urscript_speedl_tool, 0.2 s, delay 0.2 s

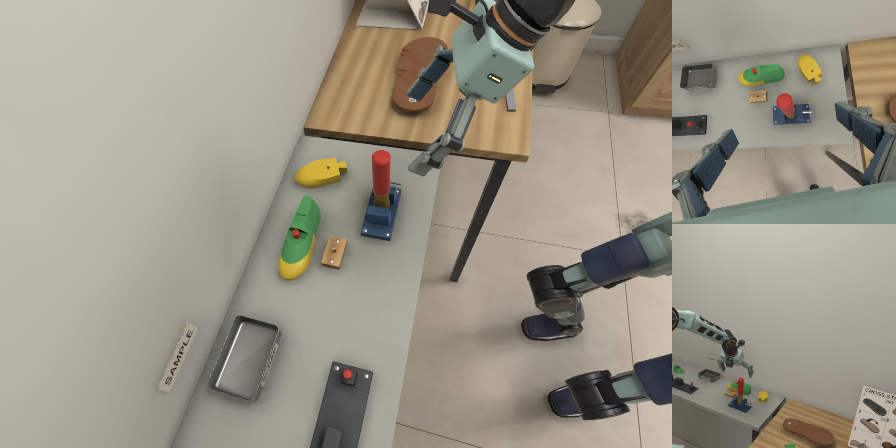R 72 431 406, -51 86 4, 8 0 100, 138. Camera 1472, -9 86 51, 99 11 0

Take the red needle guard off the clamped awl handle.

speedl(in_tool([-0.010, 0.007, 0.100, -0.03, -0.03, -0.01]), a=5)
rq_move(75)
